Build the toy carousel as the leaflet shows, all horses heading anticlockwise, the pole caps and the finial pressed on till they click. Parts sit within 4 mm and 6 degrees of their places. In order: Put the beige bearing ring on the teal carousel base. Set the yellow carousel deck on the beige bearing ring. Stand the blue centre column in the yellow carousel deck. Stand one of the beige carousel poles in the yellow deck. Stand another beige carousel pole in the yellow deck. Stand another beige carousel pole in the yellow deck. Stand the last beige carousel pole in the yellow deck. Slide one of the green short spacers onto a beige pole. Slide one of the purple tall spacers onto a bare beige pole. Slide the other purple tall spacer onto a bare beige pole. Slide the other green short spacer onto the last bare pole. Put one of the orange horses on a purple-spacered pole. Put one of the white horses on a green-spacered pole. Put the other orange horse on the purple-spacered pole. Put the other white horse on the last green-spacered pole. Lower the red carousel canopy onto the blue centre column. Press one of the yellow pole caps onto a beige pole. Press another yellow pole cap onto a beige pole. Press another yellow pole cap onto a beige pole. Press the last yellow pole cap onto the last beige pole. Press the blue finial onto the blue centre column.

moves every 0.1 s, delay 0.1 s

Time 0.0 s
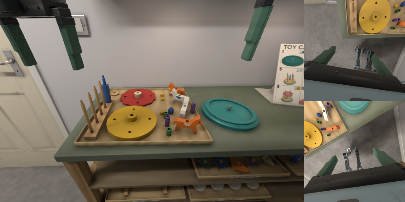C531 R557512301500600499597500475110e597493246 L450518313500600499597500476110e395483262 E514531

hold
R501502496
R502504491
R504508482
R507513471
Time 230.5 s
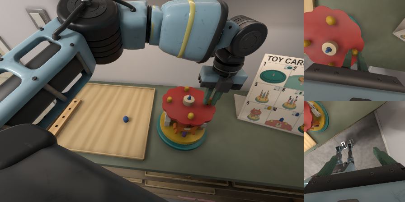C546 R576535250500600499592500460110e631516210 L551580323499600499599500487016e474519315 E523546

L500503500
L500504500
hold
hold
hold
L500500500
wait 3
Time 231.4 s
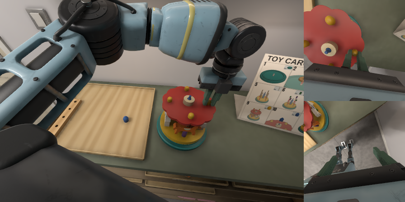C546 R576535250500600499592500460110e631516210 L551581323499600499599500487016e474519315 E523546

L500501500500500500515
L500501500500500500514
hold
hold
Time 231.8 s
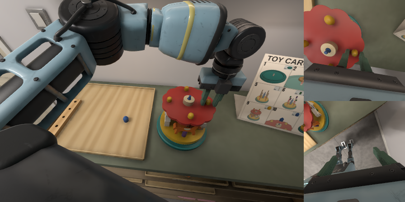C546 R576535250500600499592500460110e631516210 L551581323499600499599500487030e474519315 E523546

L500497500
L500492500
L498485500
L493477501
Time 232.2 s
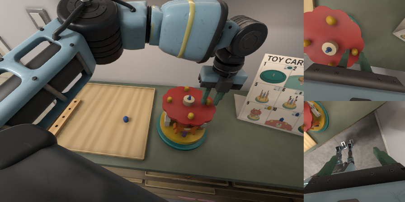C546 R576535250500600499592500460110e631516210 L550577323499600499599500487030e474517315 E523546

L484473502500500500509
L471478504
L458487506e459487510
L447498507e448492512
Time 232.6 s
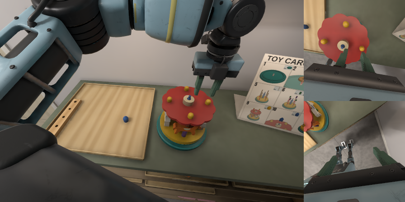C546 R576535250499600499592500460110e631516210 L539569325500600500599500487039e461512318 E523546

L440506508e441497511
L438509508e440501508
L438508508e441504504
L439508508e441507500
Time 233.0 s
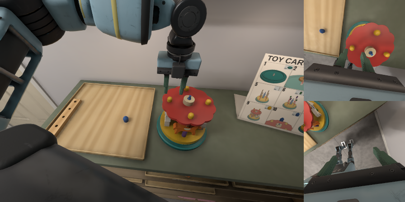C546 R576534250499600499592500460110e631516210 L512571328500600500599500487039e435512321 E523546

L438510508e442510496
L439509508e443510491
L441510508e445513488
L446513507e452516487
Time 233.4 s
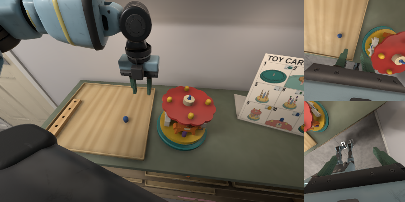C546 R576534250499600499592500460110e631516210 L486575332500600500599500487039e410516318 E523546

L454519506e460516487
L468528504
L481536503
L491544501
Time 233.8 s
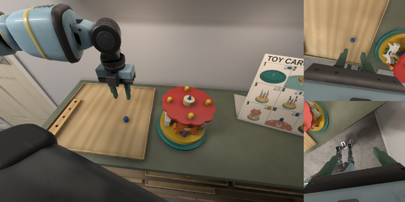C546 R577535251500600499592500460110e631516210 L471587334500600499599500487039e397524314 E523546

L498546500500500501500
L500542500e505513506
L500534500e504509504
L500523500
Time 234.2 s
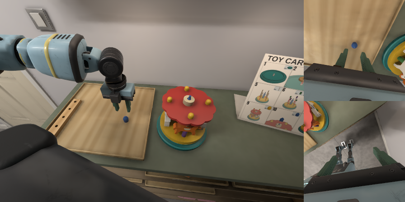C546 R576534250499600499592500460110e631516210 L470604334499600499599501487039e398530316 E523546

L500513500
L500506500
hold
hold
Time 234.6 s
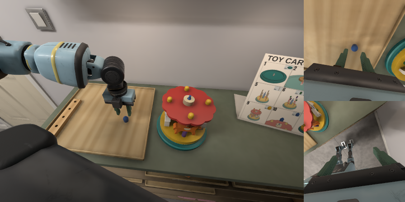C546 R576534250500600499592500460110e631516210 L470608334499600499599501487039e398532317 E523546

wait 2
L500503500
L500507500
L500514500
L501519500
L500521500
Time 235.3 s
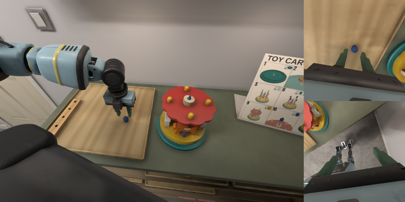C546 R576534250500600499592500460110e631516210 L470612334499600499599501487039e399534317 E523546

L500520500500500499500
L500514501
L500508500
L500504500
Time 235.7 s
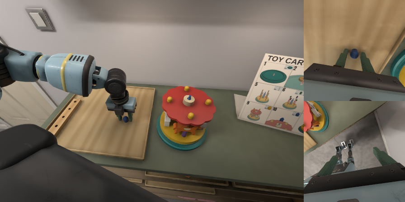C546 R576534250500600499592500460110e631516210 L470619334500600499599500487039e400537318 E523546

hold
hold
L500500500500500500474
hold
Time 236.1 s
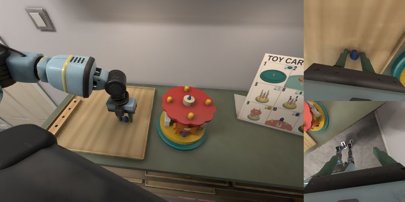C546 R576534250500600499592500460110e631516210 L470620334500600499599500487038e400537318 E523546

hold
hold
hold
hold
L500493500
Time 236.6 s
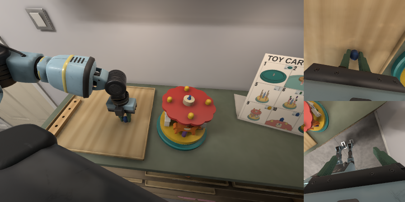C546 R576534250500600499592500460110e631516210 L470620334500600499599500487024e400537318 E523546

L500484500e498491498
L500471500e496484496
L501459500
L503450500
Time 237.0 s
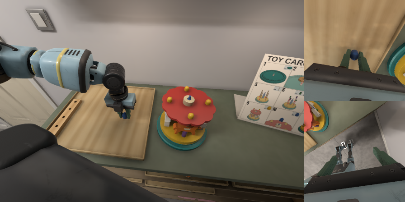C546 R577535251500600499592500460110e631516210 L470609334500600500599500487024e398532317 E523546

L507446499
L518450498
L530457497e525476507
L543466497e539475511
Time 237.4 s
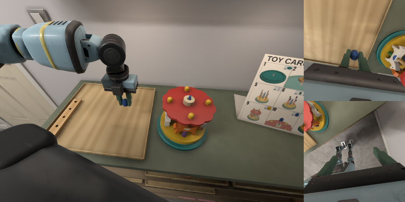C546 R577535251500600499592500460110e631516210 L478588333500600499599500487024e403523317 E523546

L552472496e549480513
L556477495e552483511
L558478495e555485508
L558477495500499500500e555487504
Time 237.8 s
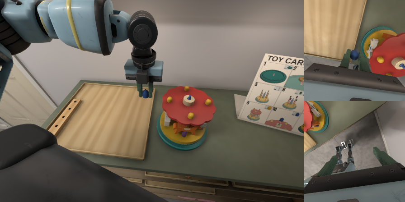C546 R576534250500600499592500460110e631516210 L501576331499600499599501487024e425515321 E523546

L557478495e556488500
L556480495e554490496
L552485495e551492493
L540493496e539499494
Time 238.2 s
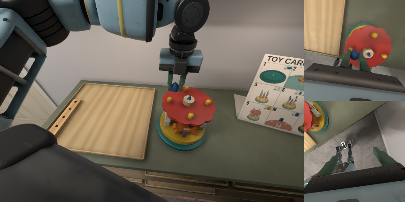C546 R577535251500600499592500460110e631516210 L525568329498600499599501488024e449511320 E523546

L529499498e528503496
L516506499e516504498
L507507500
L501506500
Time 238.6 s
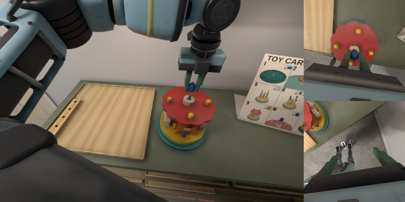C546 R576535250500600499592500460110e631516210 L534569328499600499599501488024e458512319 E523546

hold
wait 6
L500501499
L500503498
L500504496
